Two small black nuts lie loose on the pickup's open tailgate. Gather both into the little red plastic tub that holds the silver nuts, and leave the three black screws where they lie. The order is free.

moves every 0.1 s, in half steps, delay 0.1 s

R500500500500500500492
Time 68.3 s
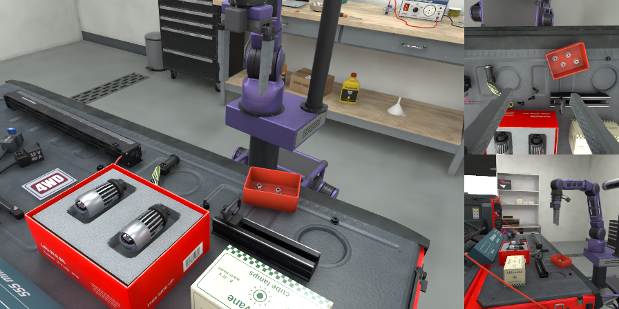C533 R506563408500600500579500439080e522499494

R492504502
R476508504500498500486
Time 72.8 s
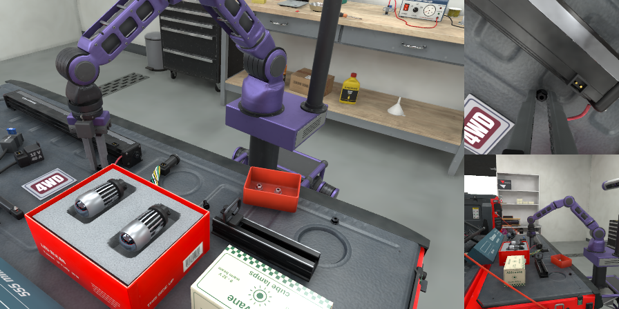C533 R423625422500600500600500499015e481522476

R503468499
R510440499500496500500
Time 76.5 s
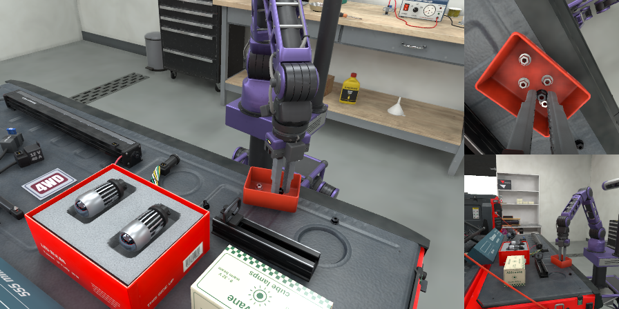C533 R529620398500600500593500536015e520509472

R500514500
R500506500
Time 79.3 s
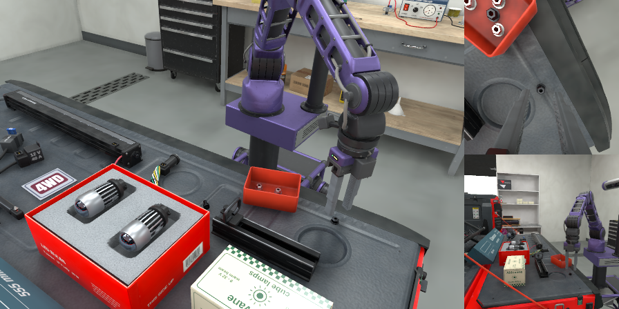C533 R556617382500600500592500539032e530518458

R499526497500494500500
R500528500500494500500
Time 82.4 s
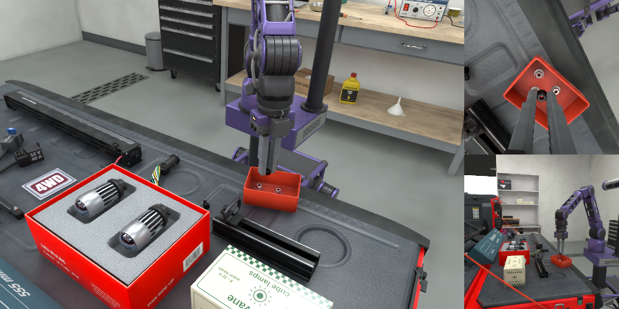C533 R522610403500600500592500538013e519505481

R500510500
R500520500
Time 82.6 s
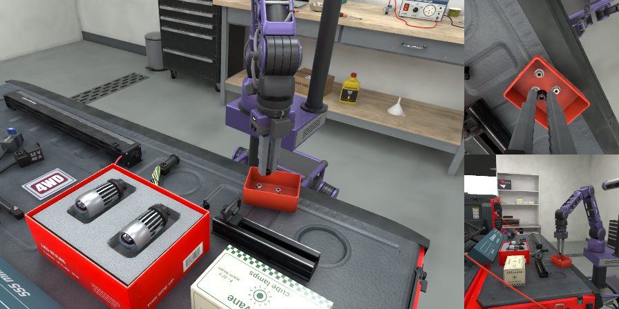C533 R522610403500600500592500538013e519505480

R501534498
R501546498
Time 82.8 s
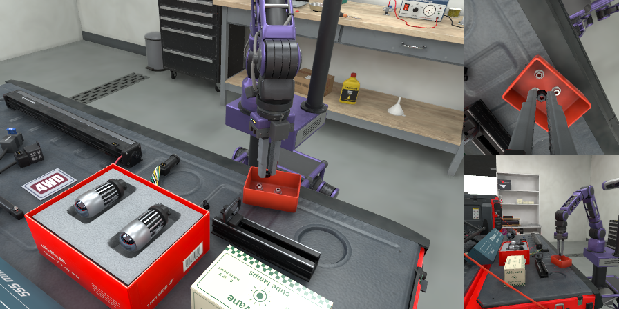C533 R522612403500600500592500538013e519505480

R500546500
R502536501
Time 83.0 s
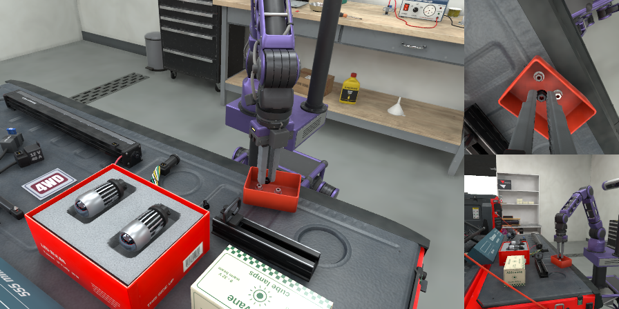C533 R522617403500600500592500538013e518506477

R500524500
R500514500
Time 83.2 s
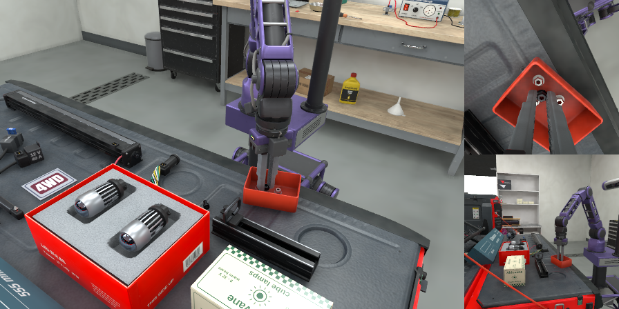C533 R522621403500600500592500538013e518508475

R500508500
R500504500500500500510
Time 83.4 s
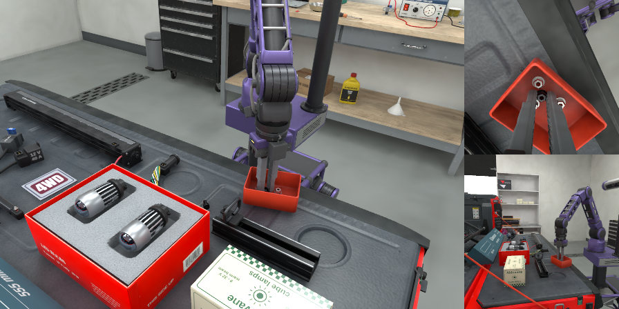C533 R522623403500600500592500538013e518508474

R500502500500500500505
hold
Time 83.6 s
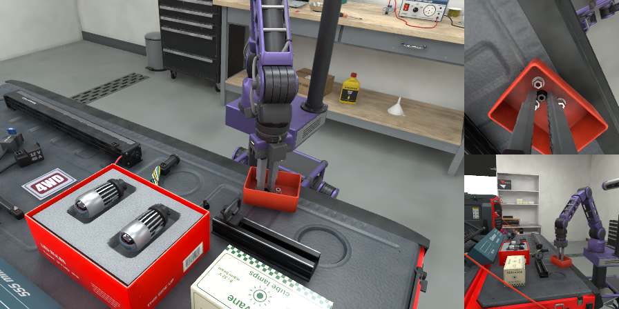C533 R522623403500600500592500538021e517508474

hold
hold
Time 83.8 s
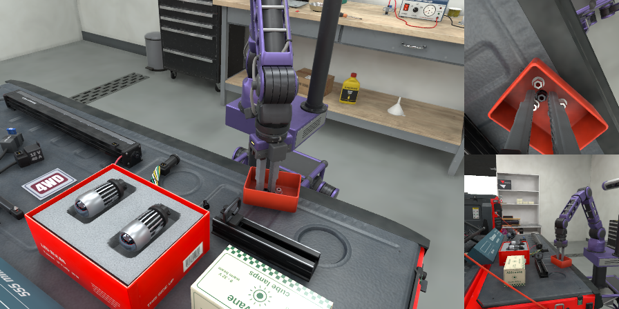C533 R522623403500600500592500538018e517508474

hold
R499488502
R499472502
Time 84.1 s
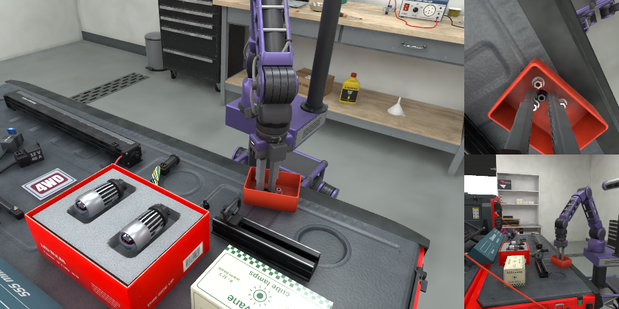C533 R522623403500600500592500538018e517508474

R500448500
R501426498
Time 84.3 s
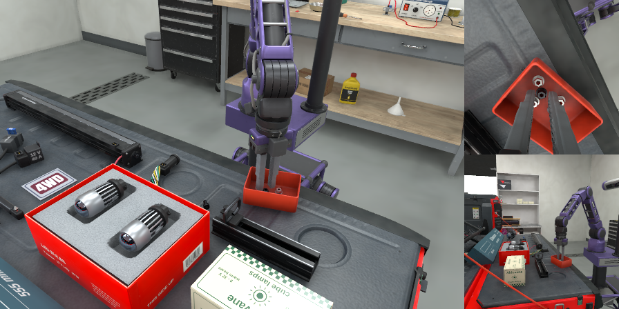C533 R522619403500600500592500538018e518507476

R500414500
R500416500502500501540
